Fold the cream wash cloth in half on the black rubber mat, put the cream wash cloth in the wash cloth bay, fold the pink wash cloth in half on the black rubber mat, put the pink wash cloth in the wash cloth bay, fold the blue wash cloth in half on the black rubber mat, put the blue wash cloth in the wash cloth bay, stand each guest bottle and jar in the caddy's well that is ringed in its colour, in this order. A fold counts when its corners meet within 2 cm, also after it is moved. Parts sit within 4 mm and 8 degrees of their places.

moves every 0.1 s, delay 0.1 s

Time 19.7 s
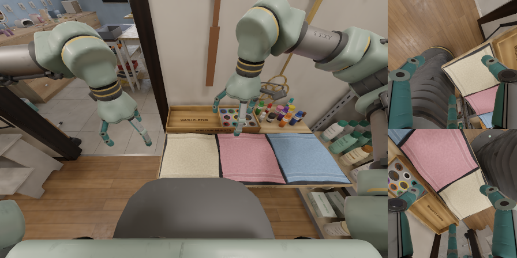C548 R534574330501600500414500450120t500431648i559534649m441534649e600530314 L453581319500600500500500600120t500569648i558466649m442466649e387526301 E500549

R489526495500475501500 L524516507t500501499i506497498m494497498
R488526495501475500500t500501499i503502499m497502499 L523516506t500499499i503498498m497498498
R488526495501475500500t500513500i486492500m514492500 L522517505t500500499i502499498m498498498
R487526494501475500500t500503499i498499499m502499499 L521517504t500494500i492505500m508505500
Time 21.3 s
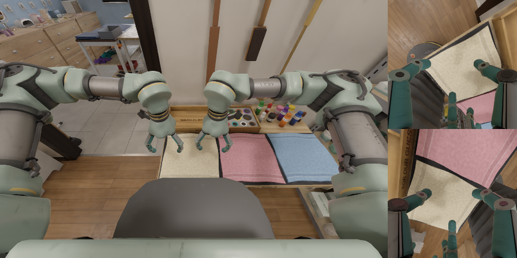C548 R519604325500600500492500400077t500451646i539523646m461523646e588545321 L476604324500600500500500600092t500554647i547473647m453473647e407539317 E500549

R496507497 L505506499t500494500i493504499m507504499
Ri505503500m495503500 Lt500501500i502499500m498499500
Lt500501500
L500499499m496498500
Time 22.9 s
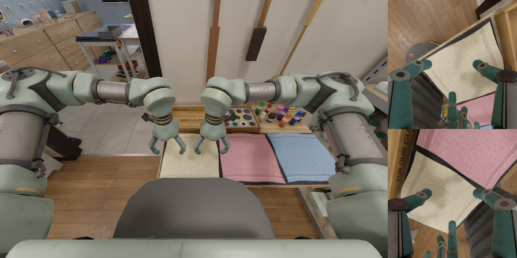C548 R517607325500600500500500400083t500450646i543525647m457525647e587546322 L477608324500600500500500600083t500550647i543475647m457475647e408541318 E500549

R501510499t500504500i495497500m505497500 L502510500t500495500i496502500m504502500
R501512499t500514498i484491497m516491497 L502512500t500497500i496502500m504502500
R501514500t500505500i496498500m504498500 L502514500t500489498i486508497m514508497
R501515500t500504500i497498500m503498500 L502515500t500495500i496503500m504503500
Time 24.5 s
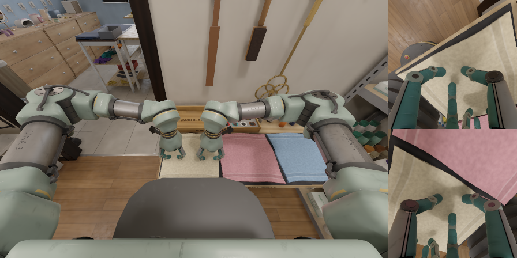C548 R518625325500600500500500400044t500469647i526515647m474515647e587558321 L479626325500600500500500600040t500529647i524486646m476486646e411553320 E500549

R500507499 L500507499
R500505499 L500505499
R500504499 L500503499
R500502499
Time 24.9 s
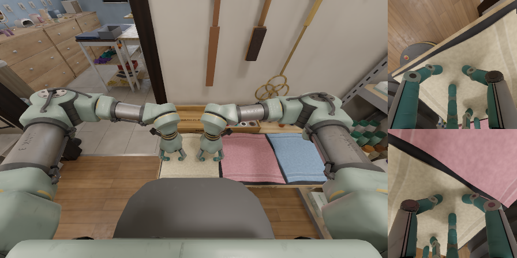C548 R518628325500600500500500400043t500470647i526515647m474515647e587559321 L479628325500600500500500600044t500530647i526485647m474485647e411555320 E500549

L500500499
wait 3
R500500499 L500500499
hold
R500501499 L500501499t500501499
R500501499i499500500m501500500 L500501499t500499500i499501500
Rt500507498i491495497m509495497 Lt500493498i493504498m507504498
Rt500513495i483490493m517490493 Lt500487496i485509494m514508494
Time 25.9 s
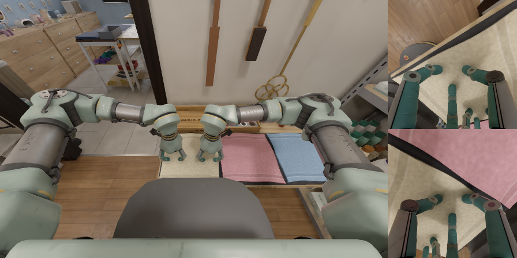C548 R518628325500600500500500400043t500470647i526515647m474515647e587560321 L479628325500600500500500600043t500530647i526485647m474485647e411555320 E500549

Rt500518493i478487489m522487489 Lt500482493i478513490m522513490
Rt500512496i485491493m515491493 Lt500487495i484509492m516509492
Rt500491504i512507505m488507505 Lt500496500i495503499m505503499
Rt500489506i515509508m485509508 Li502499503m498499503
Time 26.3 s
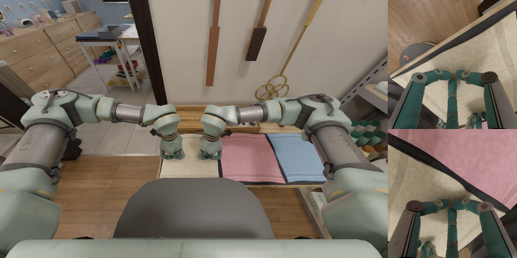C548 R518629325500600500500500400003t500487641i507503638m493503638e587560321 L479629325500600500500500600003t500513641i507496639m493496638e411556320 E500549

Lt500506504i507496505m492495505
Rt500496502 Lt500510504i511493506m488493506
Ri503502502m497502502 Lt500510503i512493505m488493505
Rt500496501i503502502m497502502 Lt500508502
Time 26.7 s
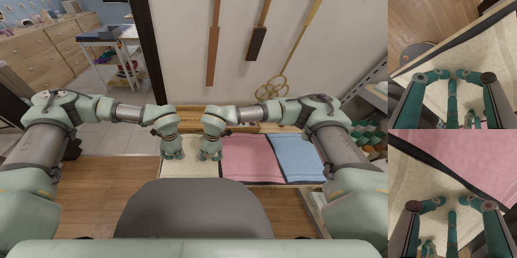C548 R518628325500600500500500400030t500477646i520511646m480511645e587560321 L479629325500600500500500600020t500519645i515491645m484491644e411556320 E500549

Rm496502502 Lt500507502i506497502
Rt500496501i503502501 Li505497501m496498501
Rm496503501 Lt500505501i505497501m496498501
Rt500502500i497498499m503499499 Lt500499500i498501500m502501500
Rt500509497i488493495m512493495 Lt500491497i489507496m511506496
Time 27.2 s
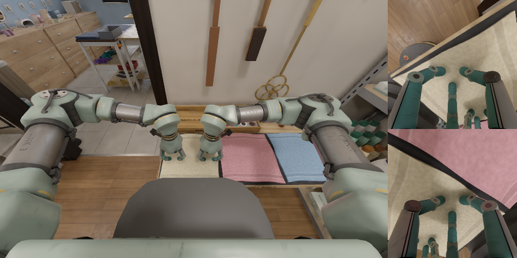C548 R518628325500600500500500400032t500476646i521512646m479512646e587560321 L479628325500600500500500600032t500524646i521488646m480488646e411555320 E500549

Rt500516493i480488489m520488489 Lt500484494i479512490m520511490
Rt500517492i479488488m521488488 Lt500480491i476514485m523513486
Rt500516492i481489488m519489488 Lt500482491i479512485m521512486
Rt500508497i489495495m511495495 Lt500510505i512492507m489493507
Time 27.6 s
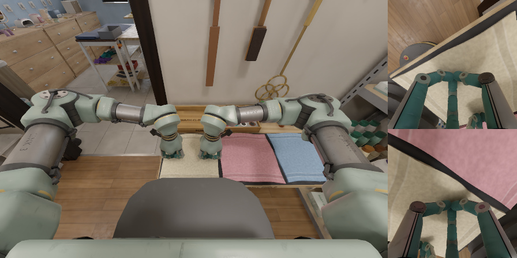C548 R518629325500600500500500400000t500491640i506502639m494502639e587560321 L479629325500600500500500600000t500509640i506499639m494498639e411556320 E500549

Rt500491506i510507508m490507508 Lt500510506i509493507m491493507
Rt500495504i503504504m497504504 Lt500503503i501498503m498498503
Rt500504499i493497498m507498498 Lt500503502i504497503m496497503
Rt500500502i502502502m498502502 Lt500491496i489506494m511506494
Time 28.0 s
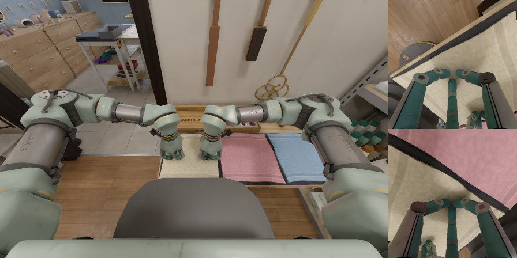C548 R518629325500600500500500400005t500487644i508505643m492505643e587560321 L479629325500600500500500600011t500515645i511494644m489494644e411556320 E500549

Rt500503500i498499500m502499500 Lt500481490i479512485m522512485
Rt500495503i507505504m493504504 Lt500479488i475514481m525514481
Rt500499501i500500501m500500501 Lt500482489i477513481m523513481
Rt500507497i491495495m509495495 Lt500482489i476513481m524513481
Rt500514492i481489487m519490487 Lt500506503i504496504m495496504
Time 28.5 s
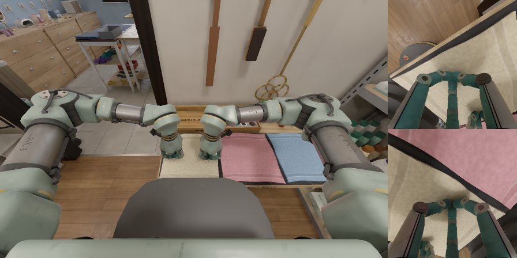C548 R518628325500600500500500400006t500488645i509505645m491505645e587560321 L479629325500600500500500600000t500508642i505498641m495498641e411556320 E500549

Rt500514492i482490487m518490487 Lt500496498i492503496m508504496
Rt500510495i487493491m513493491 Lt500505504i505496505m494496505
Rt500508496i489494493m511494493 Lt500498499i495502498m505502498
Rt500495503i503502503m497503503 Lt500489494i485508490m515508490
Rt500501500i497499499m503499499 Lt500500501i499500500m501500500
Rt500495503i505504503m495504503 Lt500496498i493503496m507503496
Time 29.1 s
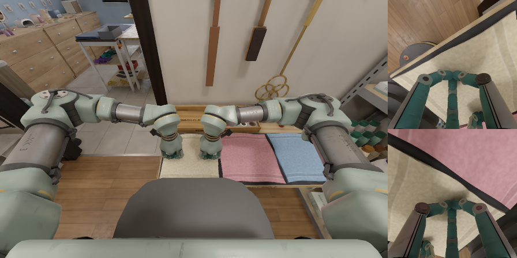C548 R518629325500600500500500400000t500491645i507503644m493503644e587560321 L479629325500600500500500600000t500509644i506497644m494497644e411556320 E500549

Rm495503503 Lt500491496i488506493m512506493
Rt500499500i499500500m500500501 Lt500483490i478512484m522512484
Rt500508496i488493493m511494493 Lt500483489i478512482m522512482
Rt500515491i480488486m520489486 Lt500484490i478511483m521511483
Rt500516491i480488485m521488485 Lt500485491i480510485m520510485
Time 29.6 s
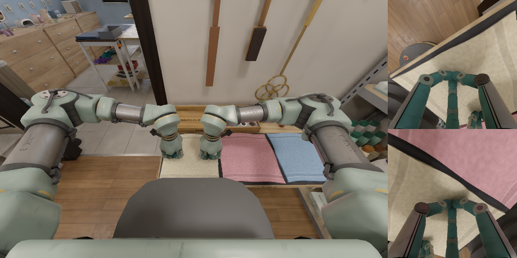C548 R518629325500600500500500400000t500492644i506503644m494503644e587560321 L479629325500600500500500600000t500507643i505498643m495498643e411556320 E500549

Rt500521486i474486477m526486477 Lt500480486i474514477m526514477
Rt500522485i473485475m527485475 Lt500478485i472515475m527515475
Ri472485475m528485475 Lm528515475
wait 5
R500498499 L501498499
R500496500 L501496499
R500493500 L500493500
R500491500 L500491500
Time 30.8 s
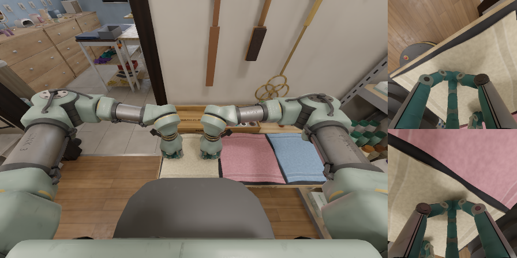C548 R518628325500600500500500400000t500493644i505502643m495502643e587560321 L479628325500600500500500600000t500507643i505498643m495498643e411555320 E500549

R500490500 L500490500
R500489500t500499503i501501503m500501503 L500489500t500503503i502498503m498498503
R500489500 L500489500t500502503i500499503m499499503
R500488500t500500502i500500502 L500489500t500501503m500499503
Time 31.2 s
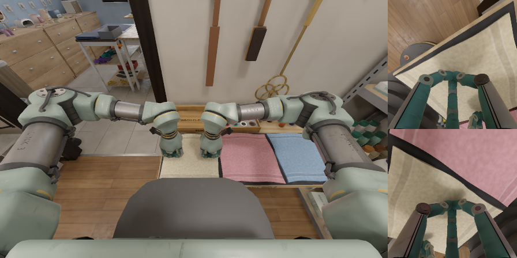C548 R518625325500600500500500400000t500492646i506503645m494503645e587558321 L479626326500600500500500600000t500509645i506497645m494497645e410553320 E500549

R500489500t500505500i497498500m503499500 L500489499t500497501i497501501m503501501
R500489500t500504498i495498497m505497497 L500489499t500495500m504502500
Rt500504498i495497497m506497497 Lt500492496i490506494m510506494
Rt500505497i494497497 Li490505494m509505494
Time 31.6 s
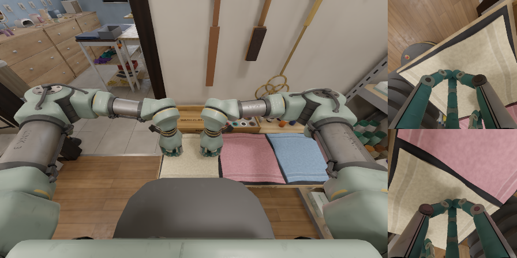C548 R518622325500600500500500400000t500492647i506504647m493504647e587556321 L479623326500600500500500600000t500508648i507496648m493496648e410551320 E500549

Rt500505498m506497497 Lt500495497i493504496m507504496
hold
Rt500502499i497498498m503498498 Lt500498499i496502498m504502498
Rt500485502i512507502m488507502 Lt500515502i512493502m488493502
Rt500464502i533519502m470518502 Lt500537502i533481502m467481502
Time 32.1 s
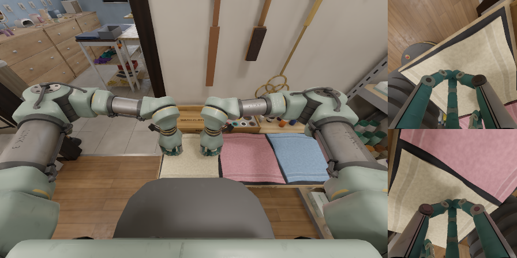C548 R518622326500600500500500400002t500490647i508504647m492504647e587555321 L479622326500600500500500600002t500510647i507496647m493496647e410551320 E500549

Rt500454500i538522501m460524500 Lt500546499i537478500m463478500
Rt500466498i534519498m466520498 Li534480498m466480498
Rt500481497 Lt500518497
Rm491505498
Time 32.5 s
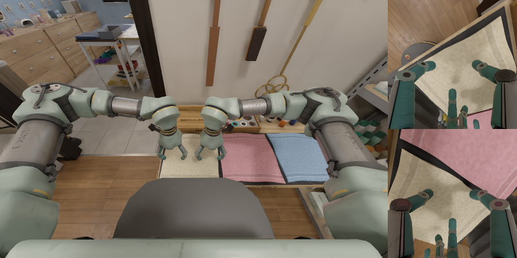C548 R518622326500600500500500400091t500446647i546526647m454527647e587555321 L479622326500600500500500600091t500555647i546474648m454474648e410551320 E500549

hold
Ri501501500 L500499498
R500499498
hold
R499500498
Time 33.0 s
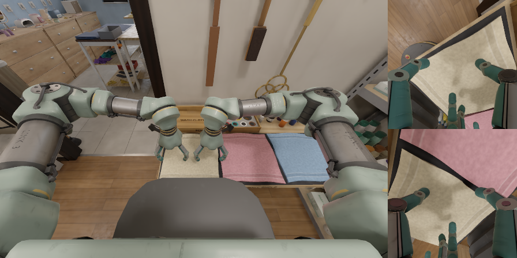C548 R518622325500600500500500400098t500443647i550528647m451529646e587555321 L479622326500600500500500600098t500557646i549472647m450472647e410551320 E500549

R499500498 L501500498
hold
hold
R500500498 L501500498
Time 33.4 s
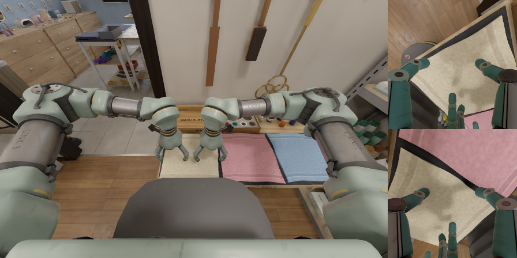C548 R518622325500600500500500400098t500443647i550528647m451529646e587556321 L479622325500600500500500600098t500557646i549472647m450472647e410551320 E500549

hold
R499500497 L501500498
hold
R499500497 L501500497
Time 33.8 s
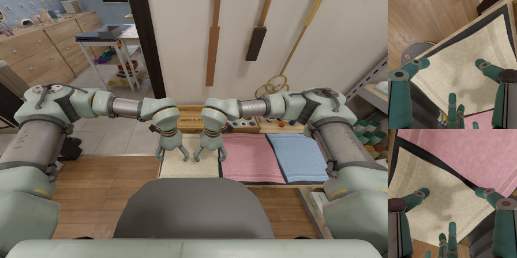C548 R517623325500600500500500400098t500443647i550528647m451529646e587556322 L480623325500600500500500600098t500557646i549472647m450472647e411552320 E500549

hold
R499500497
L501499498
R499500497 L501500497
